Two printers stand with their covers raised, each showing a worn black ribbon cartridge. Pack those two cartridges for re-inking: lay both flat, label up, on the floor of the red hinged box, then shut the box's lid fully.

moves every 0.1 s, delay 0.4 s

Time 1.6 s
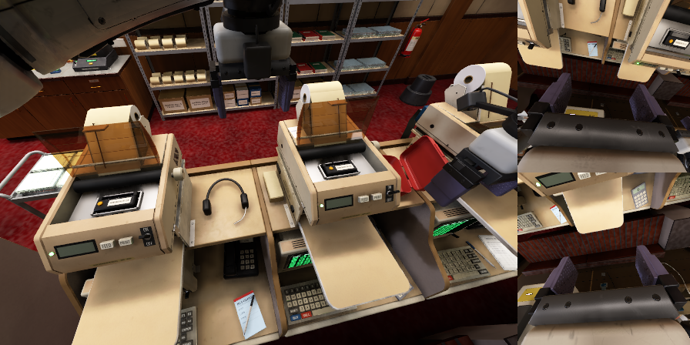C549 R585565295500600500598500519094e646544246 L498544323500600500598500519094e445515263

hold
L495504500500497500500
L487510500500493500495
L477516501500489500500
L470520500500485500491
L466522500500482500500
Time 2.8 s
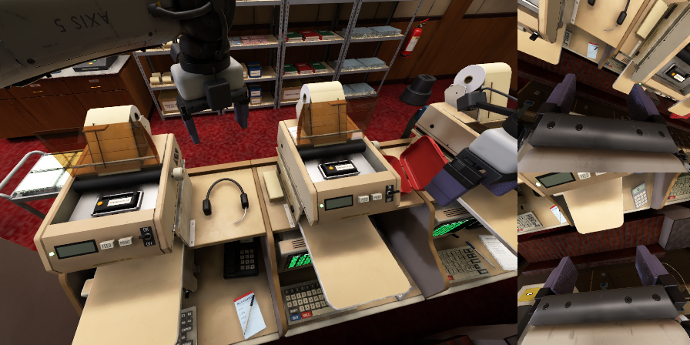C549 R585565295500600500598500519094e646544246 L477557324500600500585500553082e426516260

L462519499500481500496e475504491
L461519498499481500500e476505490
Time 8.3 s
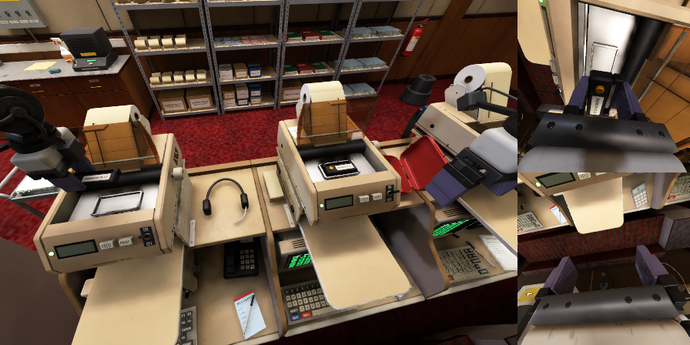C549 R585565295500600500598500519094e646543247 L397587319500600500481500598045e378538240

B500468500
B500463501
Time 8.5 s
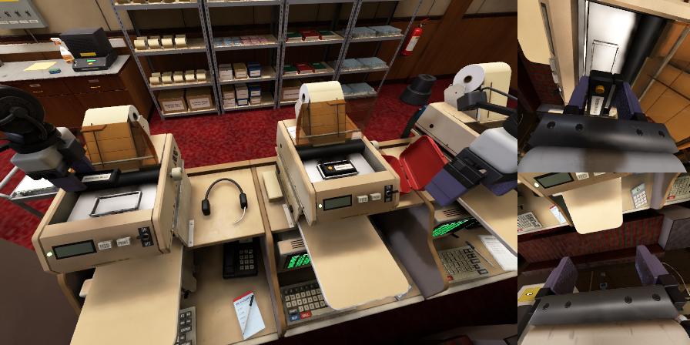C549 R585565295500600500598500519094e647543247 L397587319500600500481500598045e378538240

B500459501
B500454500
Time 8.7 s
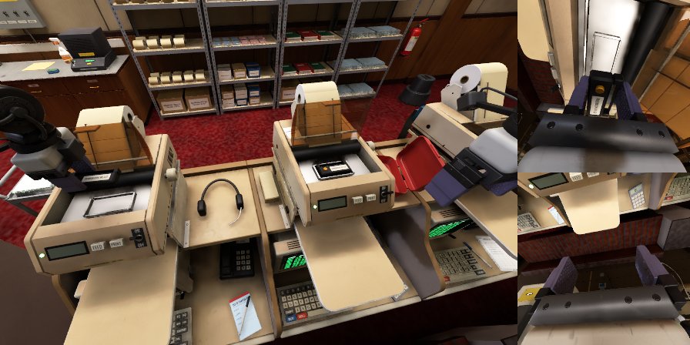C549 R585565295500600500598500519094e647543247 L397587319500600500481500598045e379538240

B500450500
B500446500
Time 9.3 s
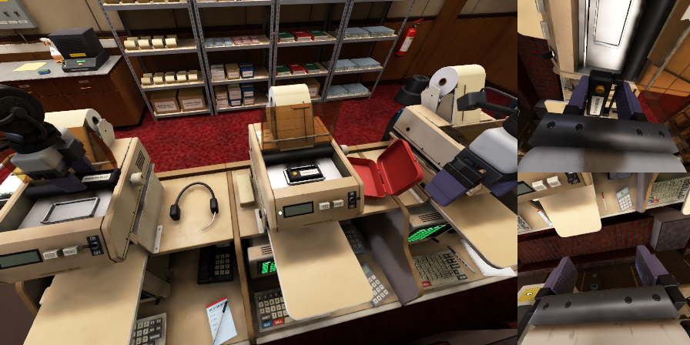C549 R585565295500600500598500519094e648544247 L397587319500600500481500598045e380538241

B500431500
B500429500
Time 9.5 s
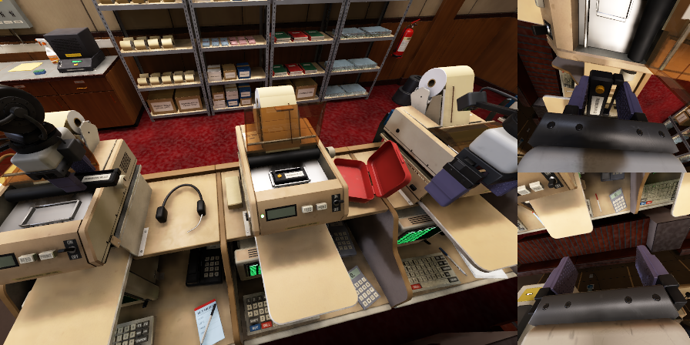C549 R585565295500600500598500519094e649544247 L397587319500600500481500598045e381538241

B500427500
B500426501
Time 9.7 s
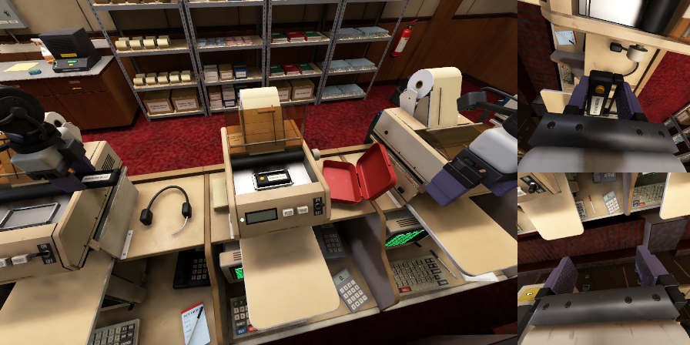C549 R584565295500600500598500519094e649544247 L397587319500600500481500598045e381538241

B500425501
B500425501
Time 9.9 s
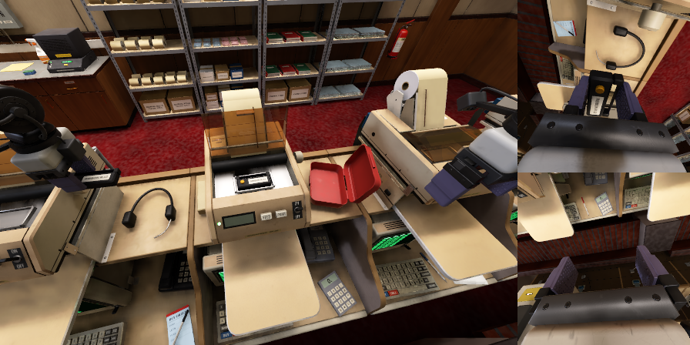C549 R585565295500600500598500519094e649544247 L397587319500600500481500598045e381538241

B499425500
B499426500
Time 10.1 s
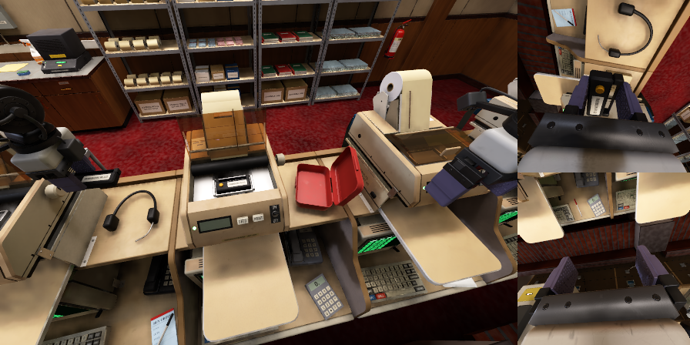C549 R585565295500600500598500519094e649544247 L397587319500600500481500598045e381538241

B500426500
B500427501
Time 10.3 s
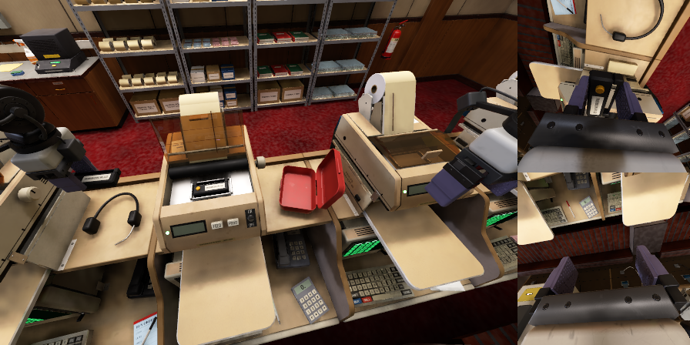C549 R585565295500600500598500519094e650544247 L397587319500600500481500598045e381538241

B500429501
B500431501
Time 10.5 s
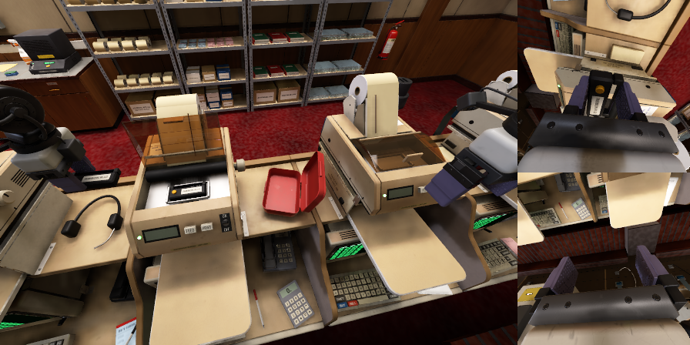C549 R585565295500600500598500519094e649544247 L397587319500600500481500598045e381538241

B499433500
B499435500
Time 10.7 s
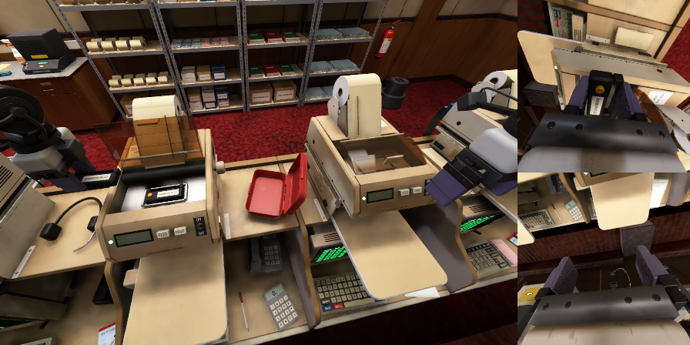C549 R585565295500600500598500519094e649544247 L397587319500600500481500598045e381538241

B500439500
B500442501
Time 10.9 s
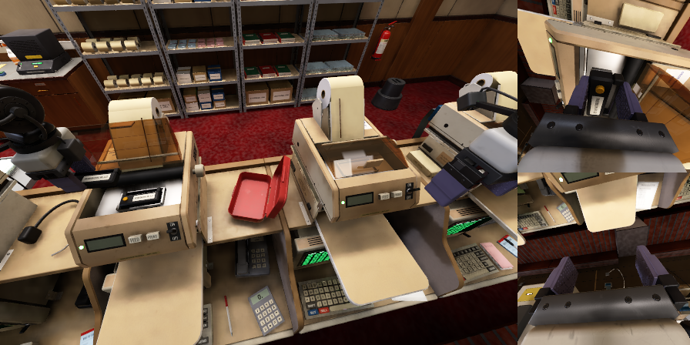C549 R585565295500600500598500519094e649544247 L397587319500600500481500598045e381538241

B500446501
B500450500
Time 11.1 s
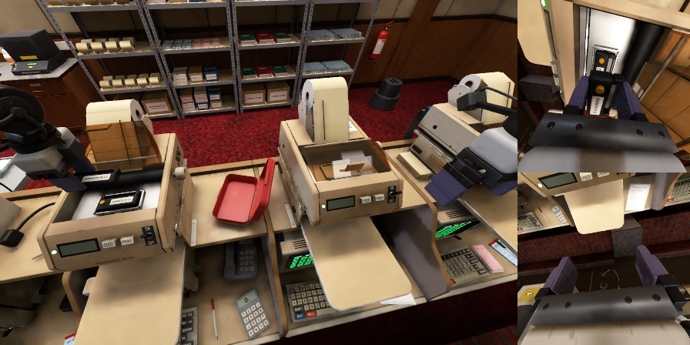C549 R585565295500600500598500519094e649544247 L397587319500600500481500598045e380538241

B499454500
B499459500
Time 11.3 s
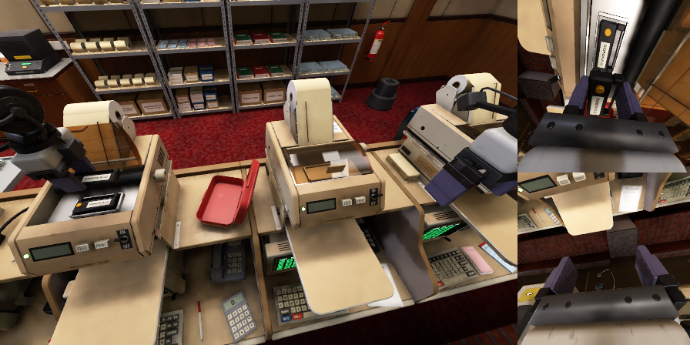C549 R585565295500600500598500519094e648544247 L397587319500600500481500598045e380538240

B500464500
B500469500
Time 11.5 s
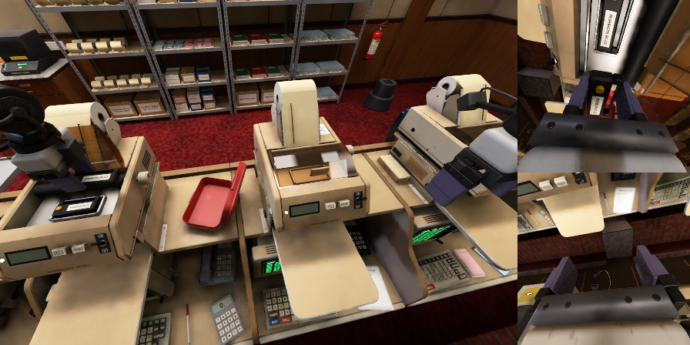C549 R585565295500600500598500519094e648544247 L397587319500600500481500598045e380538241

B500473501
B500478500
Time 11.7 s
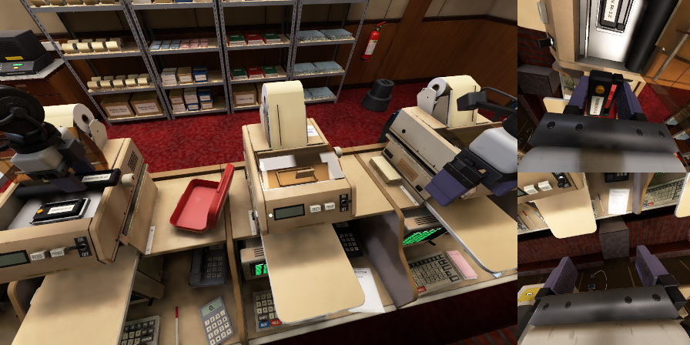C549 R585565295500600500598500519094e647544247 L397587319500600500481500598045e379538240

B500484500
B500490500
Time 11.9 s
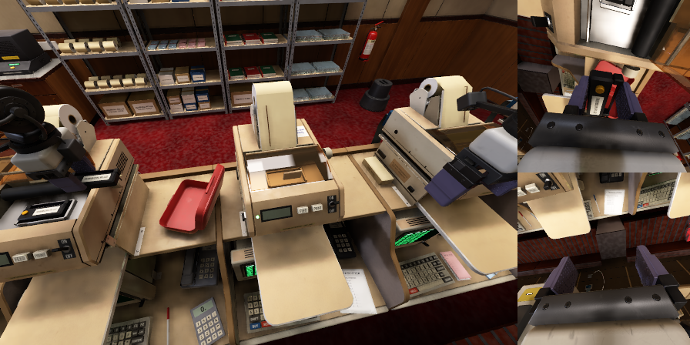C549 R585565295500600500598500519094e647544247 L397587319500600500481500598045e379538240

B500495500
hold
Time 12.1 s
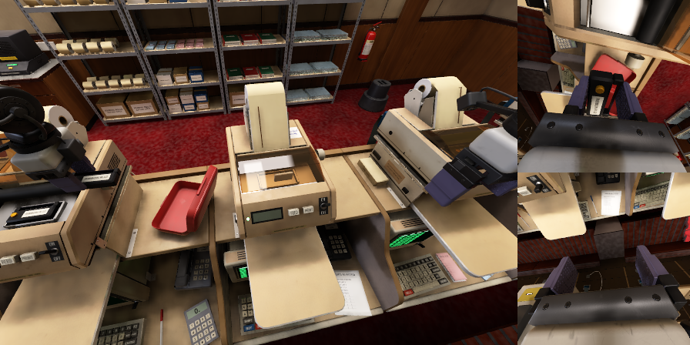C549 R585565295500600500598500519094e646544247 L397587319500600500481500598045e378538240

hold
L503512503500503500500
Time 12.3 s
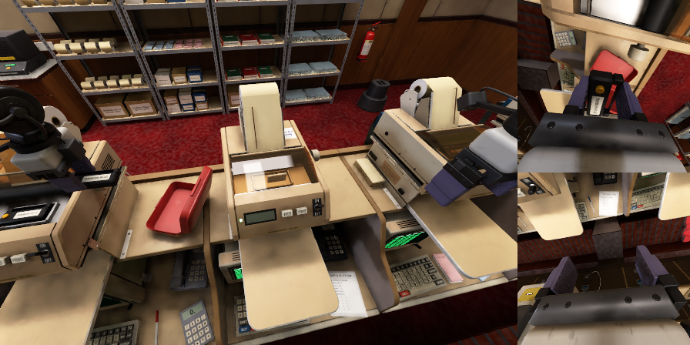C549 R585565295500600500598500519094e646544247 L398587319500600500481500598045e377538240

L507525508500506500500
L512538512500510500500
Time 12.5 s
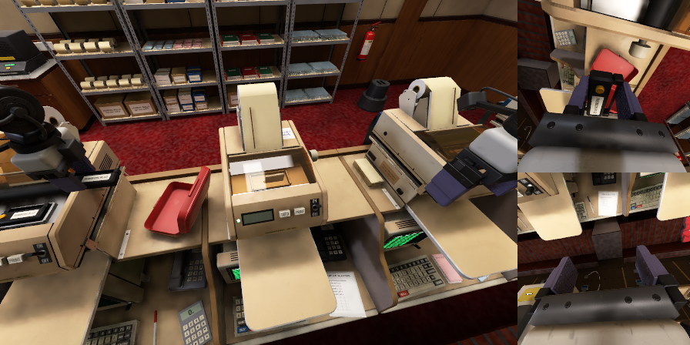C549 R585565295500600500598500519094e645544246 L397587319500600500481500598045e377538240

L513546515500512500500
L514551515500513500500
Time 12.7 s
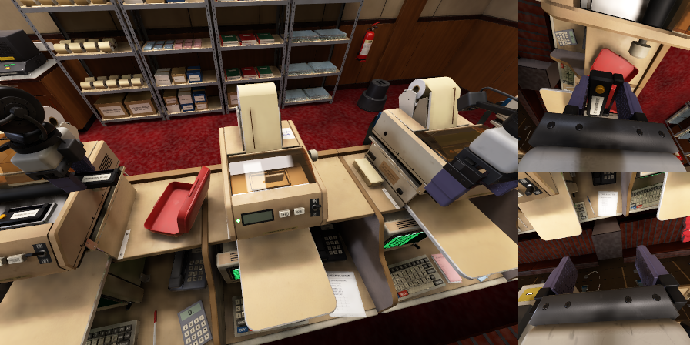C549 R585565295500600500598500519094e646544246 L397587319500600500482500598045e377539241

L514551516501513500500e511521522
L514550516501513500500
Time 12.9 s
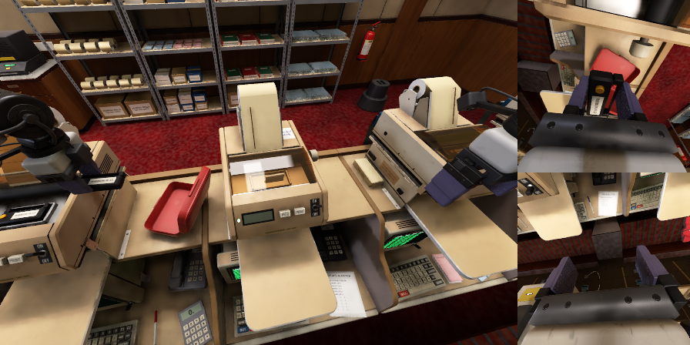C549 R585565295500600500598500519094e645543247 L399594321500600500487500599045e378542244

L515550515500512500500
L515549513500509500500
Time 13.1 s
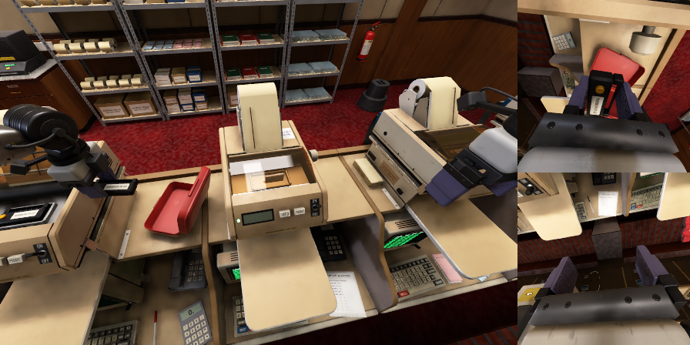C549 R585565295500600500598500519094e645543246 L402605325500600499497501600045e380548249

L515545512501506500500
L512535508
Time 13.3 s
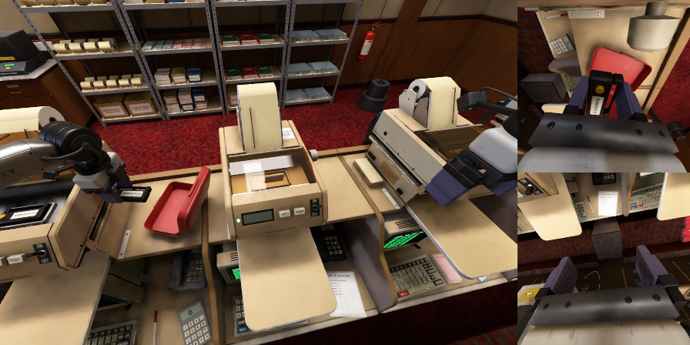C549 R585565295500600500598500519094e645543247 L405616328500600500507500600045e383552253

L508524504
L504512501500500500500
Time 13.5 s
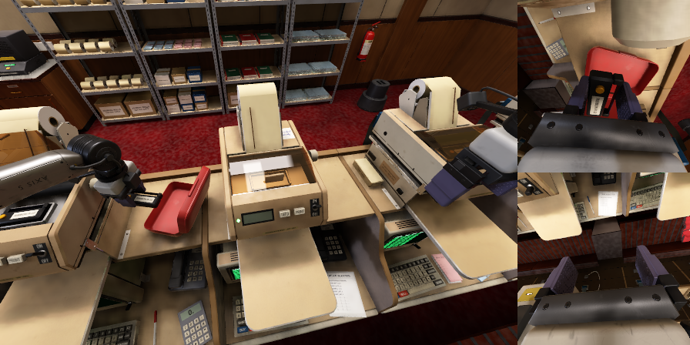C549 R585565295500600500598500519094e645543246 L409627331500600499515501599045e386558258

hold
hold
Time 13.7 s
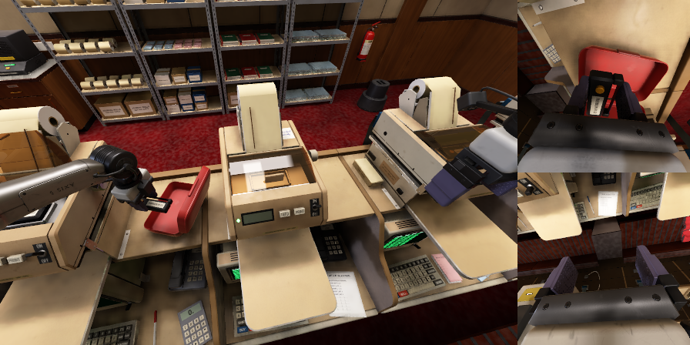C549 R585565295500600500598500519094e645543246 L412636334500600500519500598045e388563261

hold
hold
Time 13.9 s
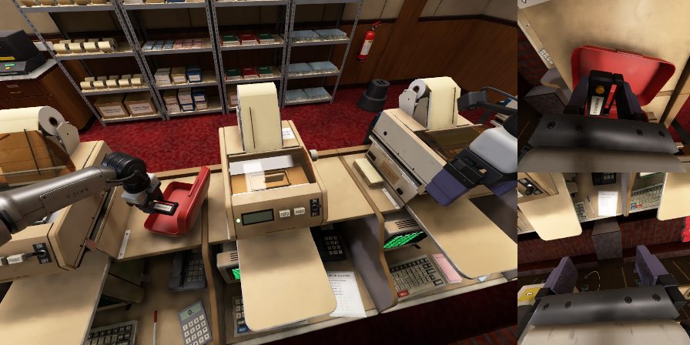C549 R585565295500600500598500519094e645543246 L413641334500600500519500598045e389565262

L501508502
L502518503
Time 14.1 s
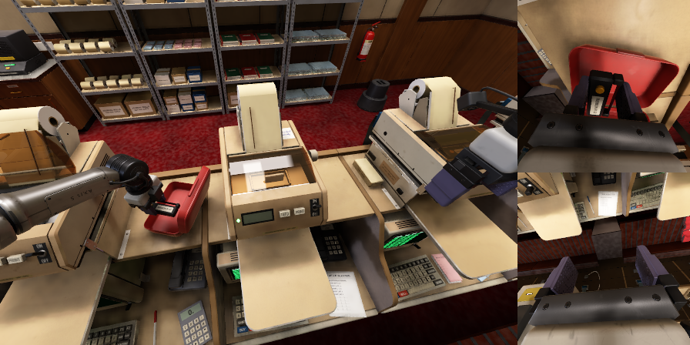C549 R585565295500600500598500519094e645543246 L413641334500600500519500598045e389565262

L503528502e507515507
L501532501e508516508
L500530500
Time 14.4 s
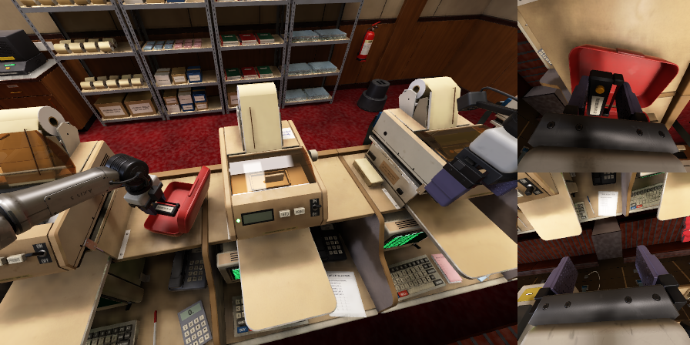C549 R585565295500600500598500519094e646543246 L413641334500600500519500598045e389566262

L500525500
L500518500
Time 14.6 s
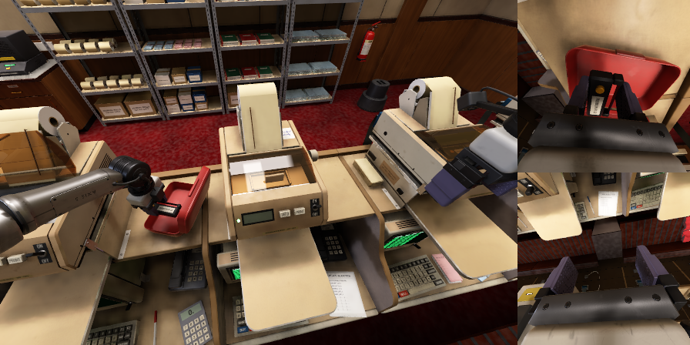C549 R585565295500600500598500519094e646543246 L414646335500600500519500598045e391569264

L500511500500500500510
L500505500
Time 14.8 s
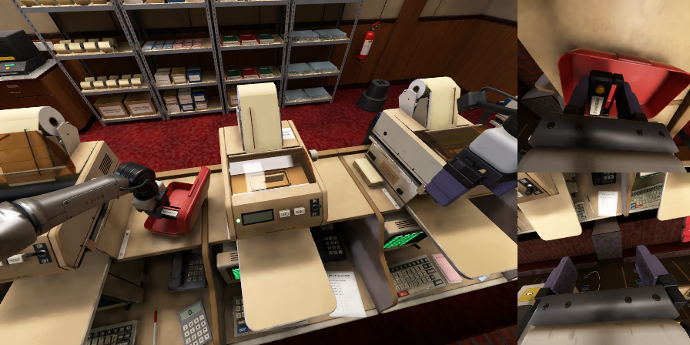C549 R585565295500600500598500519094e646544246 L414653335500600500519500598045e392572265

hold
hold
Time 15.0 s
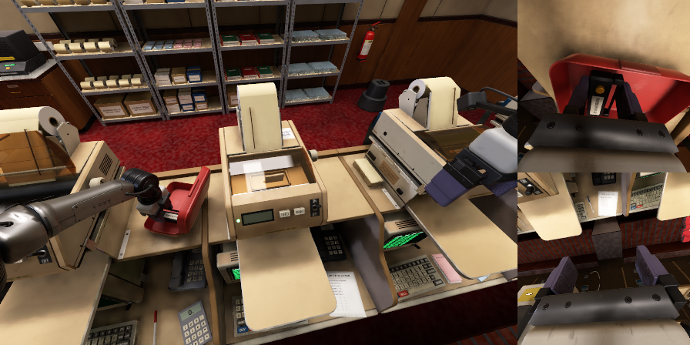C549 R585565295500600500598500519094e646544247 L414658335500600500519500598045e393575266

hold
hold
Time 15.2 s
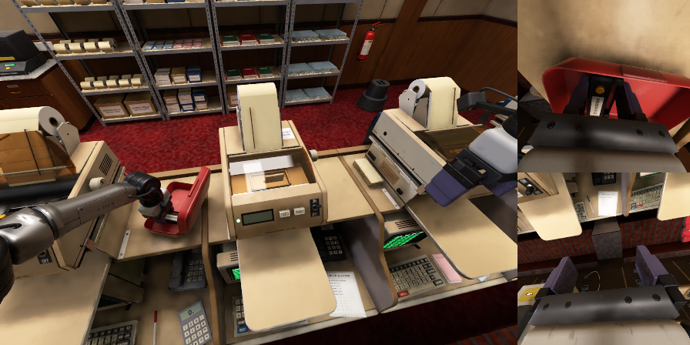C549 R585565295500600500598500519094e646544246 L414660335500600500519500598045e393576266

hold
hold
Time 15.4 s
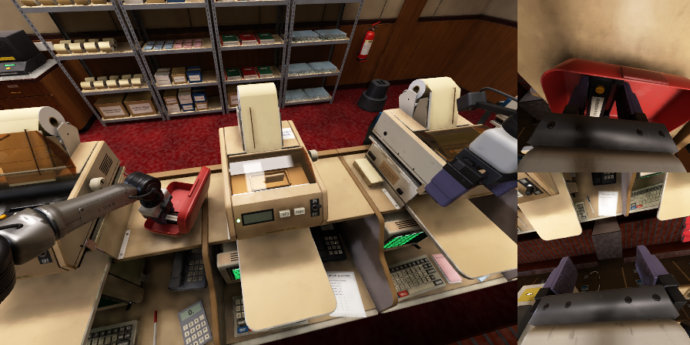C549 R585565295500600500598500519094e646544246 L414660335500600500519500598053e393576266

L500487500
L499472499500499500500
L497458499
L495451498
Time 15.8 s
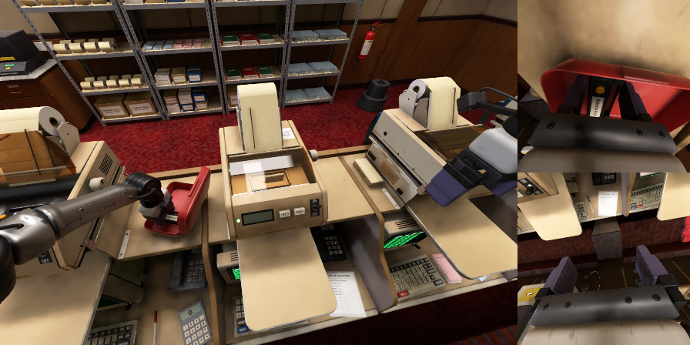C549 R585565295500600500598500519094e646544246 L414660335500600500519500598055e393576266

L492447496
L488446494500499500500e488468485
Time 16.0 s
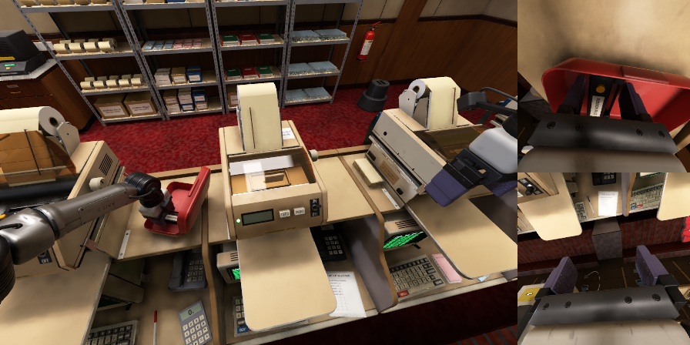C549 R585565295500600500598500519094e645544247 L414656335500600500519500598055e392573265

L484447492500497500500
L482449491500495500500
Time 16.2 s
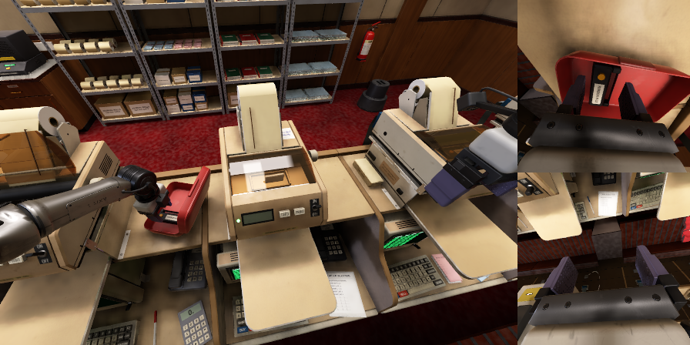C549 R585565295500600500598500519094e646544246 L414647335500600500518500598055e390567263

L478451489500494500500
L476453487499493500500
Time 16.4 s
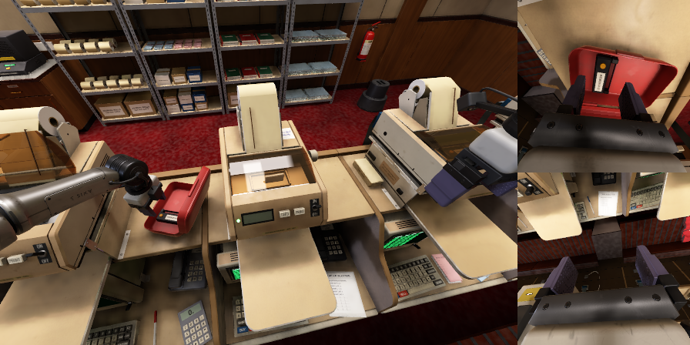C549 R585565295500600500598500519094e646544246 L412635334500600500518500598055e387560259

L471455485499493500500
L468458484500493500500e487481476
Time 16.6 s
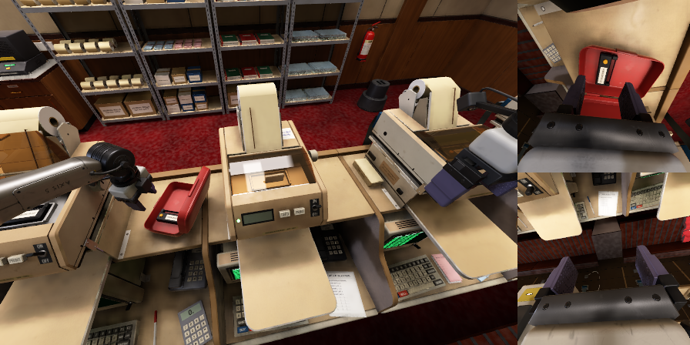C549 R585565295500600500598500519094e646544246 L408624332500600501515499599055e384554255

L464463482500493500500
L461466481500494500500
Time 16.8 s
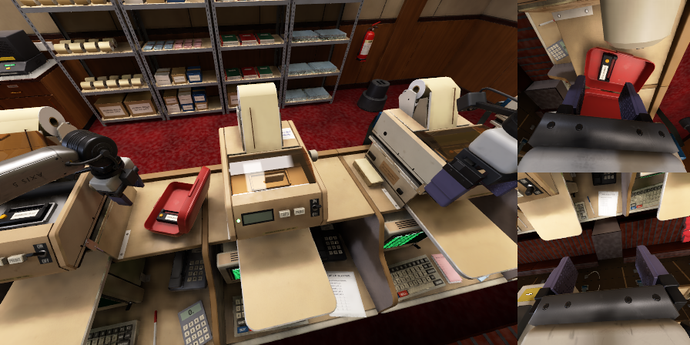C549 R585565295500600500598500519094e646544246 L403613329500600501511499599055e381550251

L458471480500494500500
L455476479499493501500
